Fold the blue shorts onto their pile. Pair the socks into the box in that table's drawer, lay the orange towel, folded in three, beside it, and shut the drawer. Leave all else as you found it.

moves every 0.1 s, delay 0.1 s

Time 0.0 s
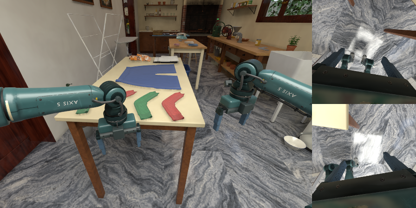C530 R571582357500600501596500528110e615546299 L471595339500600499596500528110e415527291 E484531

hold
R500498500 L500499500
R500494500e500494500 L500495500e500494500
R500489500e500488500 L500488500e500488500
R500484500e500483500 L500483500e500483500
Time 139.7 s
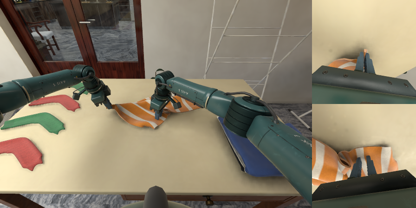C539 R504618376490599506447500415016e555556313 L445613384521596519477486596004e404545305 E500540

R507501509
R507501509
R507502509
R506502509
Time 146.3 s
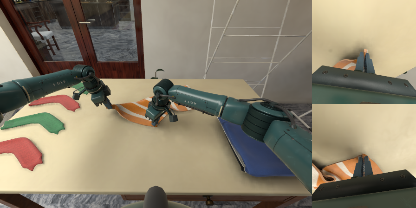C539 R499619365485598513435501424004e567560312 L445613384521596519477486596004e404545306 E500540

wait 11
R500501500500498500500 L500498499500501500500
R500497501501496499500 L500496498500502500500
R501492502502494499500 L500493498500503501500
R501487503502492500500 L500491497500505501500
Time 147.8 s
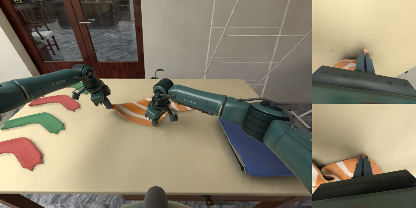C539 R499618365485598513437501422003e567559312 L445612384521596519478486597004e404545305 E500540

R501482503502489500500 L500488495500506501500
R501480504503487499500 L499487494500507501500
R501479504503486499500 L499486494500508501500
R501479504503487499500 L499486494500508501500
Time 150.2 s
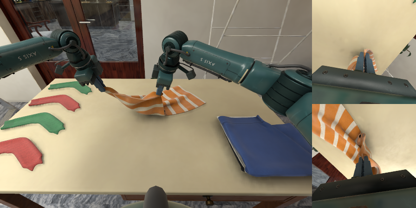C539 R505575373480595525490523403003e574537313 L447577376522595524501475597004e394529299 E500540

R507467506506493499500 L505468499505500500500
R507467506506495499500 L505468500506500501500
R507467507507497500500 L506469501507500501500e500485497
R507467506508499500500 L506468502507500500500e500484496
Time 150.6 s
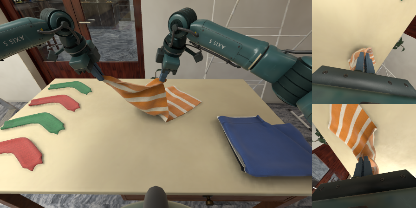C539 R508561375479593531499531405003e576531313 L449563375521593531501468595004e394524297 E500540

R508467506508500500500 L507467503508500500500
R508467506508500500500 L508467504508500500500
R509467506508500500500 L508466506509500500500
R509467506508500500500 L508467507508500500500
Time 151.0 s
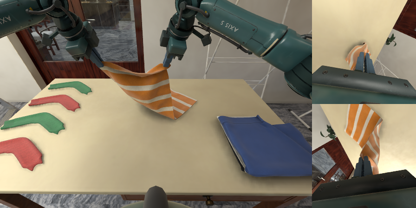C539 R511547378479588541499542409003e579525311 L452549377521589541501458591004e395518297 E500540

R509466506508500500500 L509466508509500500500
R508467506508500500500 L509467508509500500500
R508467507509500500500 L508466508509500500500
R508467507509500500500 L508466507508500500500
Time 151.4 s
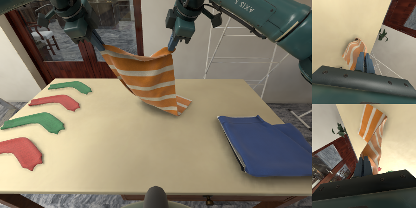C539 R515533380479583551499552415003e580519309 L456535380521583551501447585004e398513297 E500540

R508467507508500500500 L508466507508500500500
R508466507508500500500 L507466507508500500500
R507467507507500500500 L507467507508500500500
R506467508507500500500 L506466507508500500500
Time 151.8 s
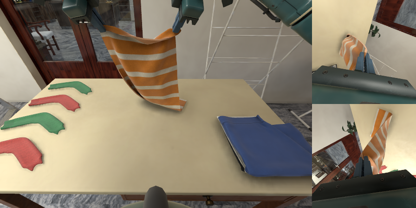C539 R518519383479577561500562422003e581513308 L459521383521577560501438579004e402508298 E500540

R506467508508500500500 L507467508508500500500
R506467508508500500500 L506467508508500500500
R506466508508500500500 L507466508508500500500
R506466508507500500500 L506466508508500500500
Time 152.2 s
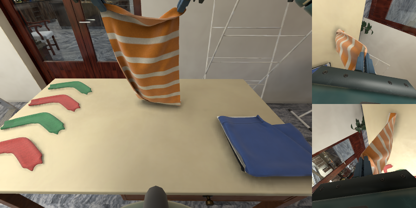C539 R521504386479570568500570428003e579507306 L462507386521570568501430572004e407503298 E500540

R506467508507500500500 L506467508507500500500
R506467509508500500500 L506467508507500500500
R505468509508500500500 L506467508508500500500
R505470508507500500500 L505470507507500500500
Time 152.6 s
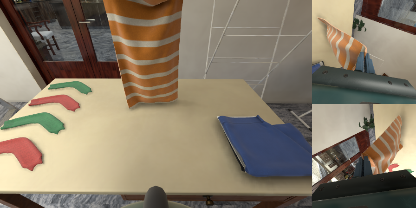C539 R523490389479563575500577436003e575502304 L464492390522563575501423564004e414498299 E500540

R504475506505500500500 L504476506506500500500
R502482505504500500500 L503482505505500500500
R502488504503501500500 L502487504
R501494502502501500500 L501493502502500500500
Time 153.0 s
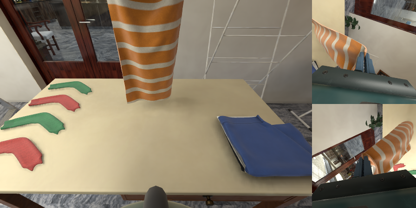C539 R525481392479558579500580441003e572499303 L466484392522558579501419559004e418496299 E500540

hold
hold
hold
hold
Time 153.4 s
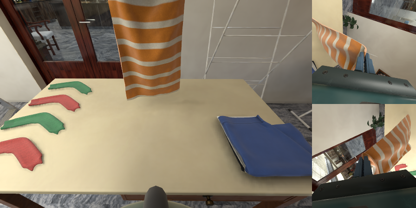C539 R525480392479557580500581442003e572498303 L466482393522557580501418558004e419495299 E500540

E500497
E500481
E500459
E500443
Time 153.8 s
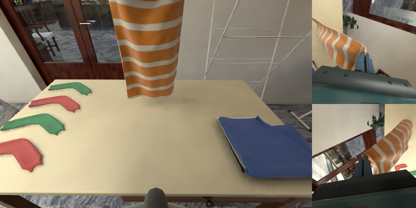C537 R525481392479557580500581442003e572499303 L466483392522557580501418558004e419496298 E500538

E500447
hold
hold
hold
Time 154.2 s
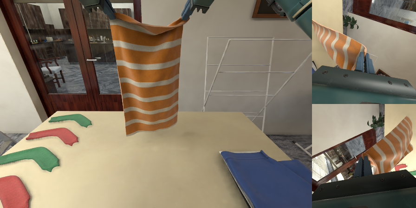C526 R524484390479557580500581442003e571503301 L466486390521557580501418558004e419499296 E500526

hold
L500500500500500500500
hold
hold
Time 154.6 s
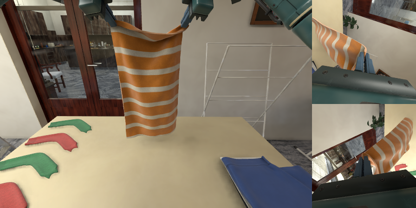C525 R524485389479557580500581442003e571503301 L465487390521557579501419558004e419500296 E500526

hold
hold
hold
hold
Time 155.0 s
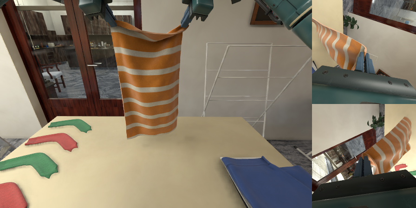C525 R524485389479557580500581442003e571503301 L465487390521557579501419558004e419500296 E500526

hold
hold
hold
hold
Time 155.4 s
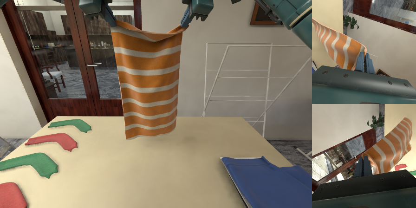C525 R524485389479557580500581442003e571503301 L466487390521557579501419558004e419500296 E500526

hold
hold
hold
hold
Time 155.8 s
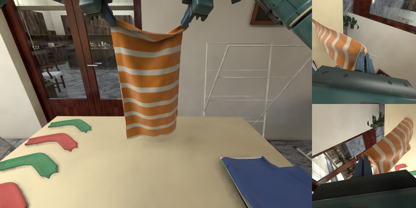C525 R524485389479557580500581442003e571503301 L466487390521557579501419558004e419500296 E500526

hold
hold
hold
hold
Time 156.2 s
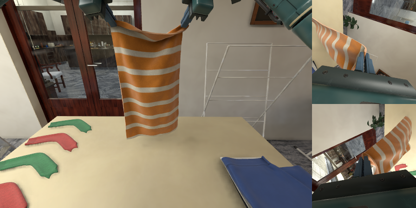C525 R524485389479557580500581442003e571503301 L466487390521557579501419558004e419500296 E500526

hold
hold
hold
hold
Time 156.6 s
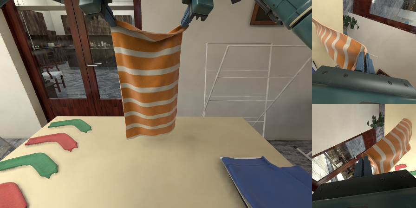C525 R524485389479557580500581442003e571503301 L466487390521557579501419558004e419500296 E500526

hold
hold
hold
hold
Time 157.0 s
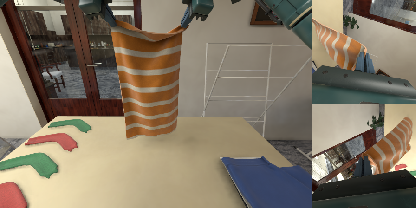C525 R524485389479557580500581442003e571503301 L466487390521557579501419558004e419500296 E500526

hold
hold
R501499501 L498499500
R503499501 L496499500
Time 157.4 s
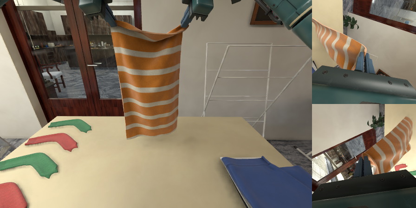C525 R524485390479557580500581442003e571503301 L465487390521557579501419558004e419500296 E500526

R504500501500499500500 L494499500500500499500
R505500501 L493499500
R505500501 L494499501
R504500500 L495499501
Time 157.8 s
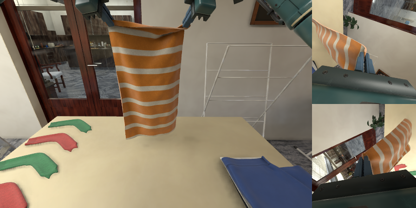C525 R526484390478557579500581442003e572503301 L463486390522557579500419558004e418500295 E500526

L497499500
hold
hold
hold
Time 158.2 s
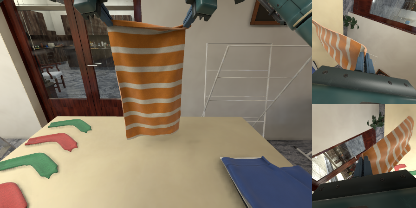C525 R526485390478557579500581442003e573503301 L462486390522557579500419558004e417500295 E500526

hold
hold
hold
hold
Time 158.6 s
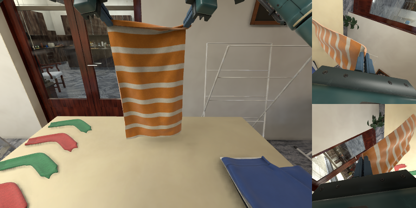C525 R526485390478557579500581442003e573503301 L462486390522557579500419558004e417500295 E500526

hold
hold
hold
hold
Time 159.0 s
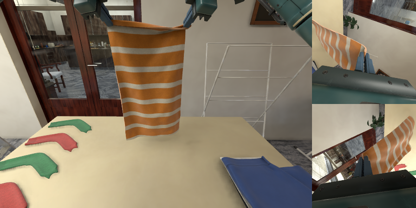C525 R526485390478557579500581442003e573503301 L462486390522557579500419558004e417500295 E500526

hold
hold
hold
hold
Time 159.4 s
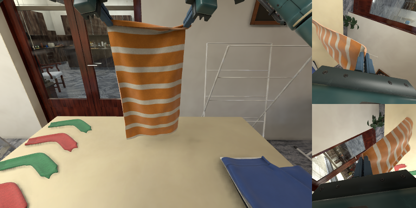C525 R526485390478557579500581442003e573503301 L462486390522557579500419558004e417500295 E500526

hold
hold
hold
hold
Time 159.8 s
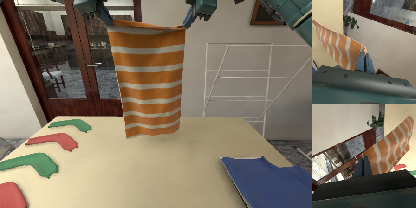C525 R526485390478557579500581442003e573503301 L462486390522557579500419558004e417500295 E500526

hold
hold
hold
hold
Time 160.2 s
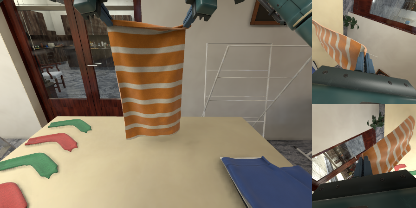C525 R526485390478557579500581442003e573503301 L462486390522557579500419558004e417500295 E500526

hold
hold
hold
hold
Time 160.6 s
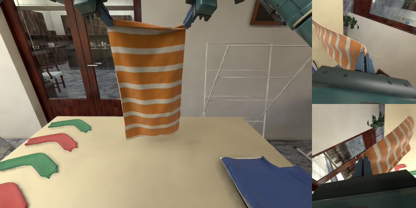C525 R526485390478557579500581442003e573503301 L462486390522557579500419558004e417500295 E500526

hold
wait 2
R501500503501500500500 L499500502
R501501506 L499501505501499500500
R501503509501501500500 L500503509502499500500
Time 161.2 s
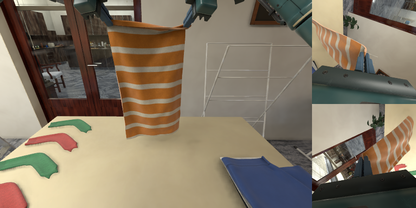C525 R526485391477556579500582442003e572503301 L463486390522557579500419558004e418500296 E500526

R500505511502501499500 L500504511
R500504510 L500503510502499500500
R500502507 L500501507
R500501503 L500500504
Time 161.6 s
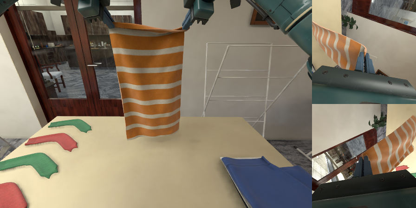C525 R526486395478555580501582443003e570504302 L463488394521555580500418557004e420501297 E500526

L499500501501500500500
hold
hold
hold
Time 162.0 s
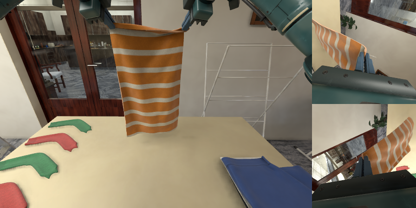C525 R526487395478555580501582443003e570504302 L463488395521555581500417556004e419501297 E500526

hold
B500502500
B501506500
R500499500 B502512500
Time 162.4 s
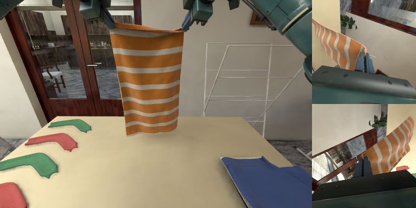C525 R526486395478555580500582443003e569504302 L463488395521555581500417556004e419501297 E500526

B503518500
B504524500
B505528500
B506532500
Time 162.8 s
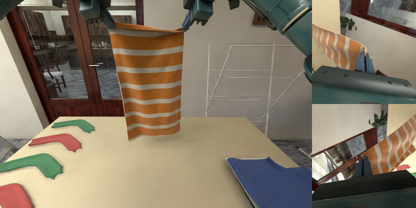C525 R526486395478555580500582443003e569504302 L463488395521555581500417556004e419501297 E500526

B506534500
B506536500
B506536500
B506536500
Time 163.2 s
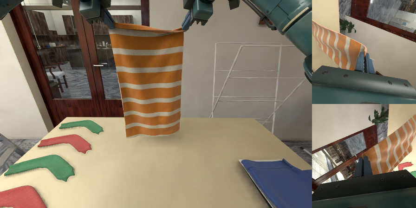C525 R526486395478555580500582443003e567504302 L463488395521555581500417556004e417501298 E500526

B505533500
B505531500
B505528500
B504523500
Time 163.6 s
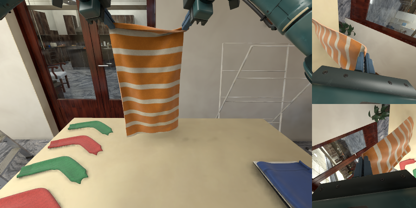C525 R526486395478555580501582443003e570504302 L463488395521555581500417556004e420501297 E500526

B503517500
B502512500
B501506500
hold
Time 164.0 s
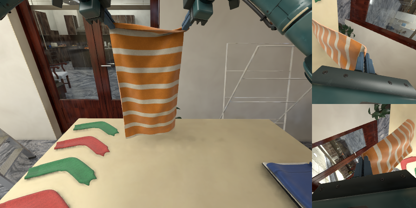C525 R526486395478555580500582443003e570504302 L463488395522555581500417556004e419501297 E500526

L501499500
hold
hold
hold
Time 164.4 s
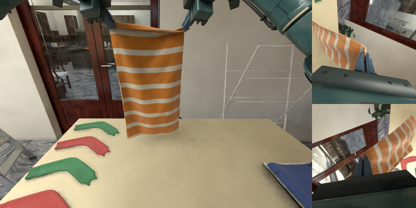C525 R526486395478555580500582443003e570504302 L463488395521555581500417556004e420501297 E500526

hold
hold
L500500500
hold
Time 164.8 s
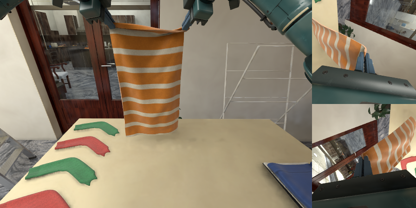C525 R526486395478555580500582443003e570504302 L463488395521555581500417556004e420501297 E500526

E500503
E500520
E500546
E500569
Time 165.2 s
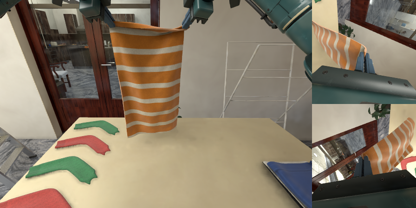C527 R526486395478555580500582443003e570503302 L463487395521555581500417556004e420500298 E500528

E500571
E500552
hold
hold
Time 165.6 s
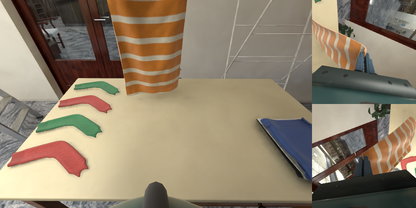C542 R527481398479555581500582443003e570499305 L464483398522555581500417556004e420496301 E500542

hold
hold
hold
hold
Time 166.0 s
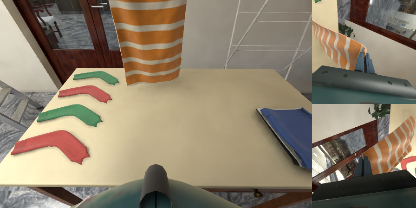C544 R527480399479555581500582443003e570498305 L464482399522555581500417556004e420495302 E500545

hold
hold
hold
hold
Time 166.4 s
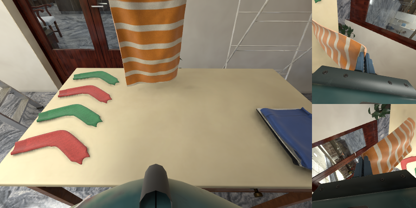C544 R527480399479555581500582443003e570498305 L464482399522555581500417556004e420495302 E500545

R500504498500500500500 L500504498500500500500
R500510495499500500500 L500510495499500500500
R500517491 L500516492
R500520489498500500500 L500520490498500500500
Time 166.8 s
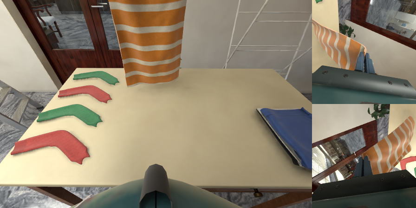C544 R527483397479556580500582443003e575500306 L464485397522556580500418557004e416497301 E500545

R500522488497500500500 L500522489497500500500
R500521487497500500500 L500521488497501500500
R500521487497500500500 L500520487497501500500
R500520486496500500500 L501520487497500500500
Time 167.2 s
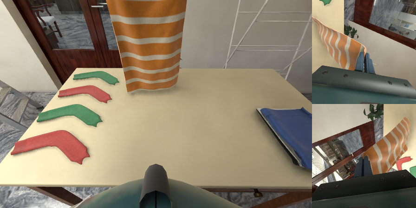C544 R527492392479559578500580440003e582505305 L464494393522559578500420560004e409501300 E500545

R500520485496500500500 L501520486496500500500
R500518485496500500500 L500519485495500500500
R500518484495500500500 L499519485495500500500
R500518484495500500500 L500519484495500500500
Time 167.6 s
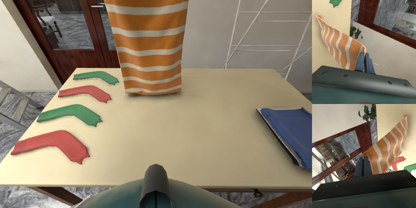C544 R527501386479563575500576436003e587509305 L464502386522563574500424565004e404503298 E500545

R500519483495500500500 L500519484495500500500
R500518483494500500500 L500518483495500500500
R500518482494500500500 L500518483495500500500
R500517482495500500500 L500517483494500500500
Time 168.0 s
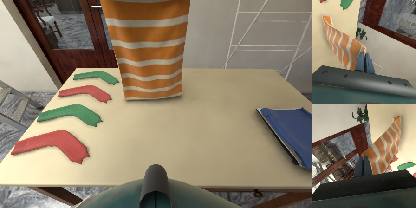C544 R527508379479568570499571430003e592512304 L464510379522568570500428569004e399506297 E500545

R500517482495500500500 L500518482494500500500
R501517482495500500500 L501517481495500500500
R500517481495500500500 L500517481495500500500
R500516481495500500500 L500517482495500500500
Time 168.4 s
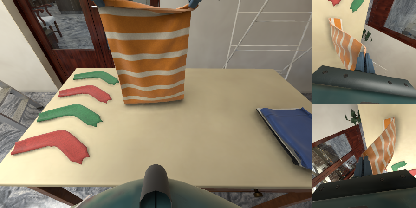C544 R527516371479573565499567426003e596514303 L464517372522573565500433574004e396508295 E500545

R500517481494500500500 L500517481494500500500
R500517481494500500500 L500517481494500500500
R500517481495499500500 L500517481495500500500
R500516481495500500500 L500517481495500500500
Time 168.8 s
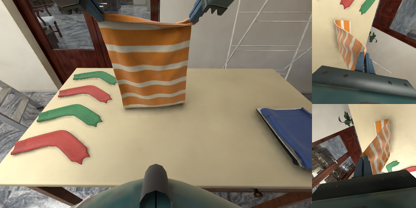C544 R527523363478577560499561421003e599517301 L464525364522577560500439579004e392510293 E500545

R500516481495500500500 L500517481495500500500e493502494
R500517481495500500500 L500516481494500500500
R500517481495500500500 L500516481494500500500
R500515482495500500500 L501516482495500500500
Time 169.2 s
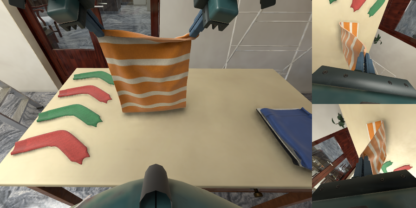C544 R527530355478581555499556417003e602520300 L464532355522581554500445583004e389512290 E500545

R500509489 L500510489497500500500
R500504496498500499500
hold
R500500500
